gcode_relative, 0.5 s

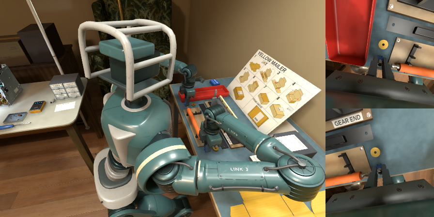R 298 -93 29, 1 -1 -100, -20 -98 0, 13. L 364 228 30, 0 0 -100, -21 -98 0, 13. Base. Camera -46 -460 679, 26 71 -66, 93 -37 -3

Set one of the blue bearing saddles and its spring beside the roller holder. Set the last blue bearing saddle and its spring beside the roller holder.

T1 G91 G1 X-0.1 Y-0.3 Z-5.3 A0.0 B0.0 C0.0 S9.1
T2 G91 G1 X-0.7 Y-0.1 Z-6.3 A0.0 B0.0 C0.0 S9.5
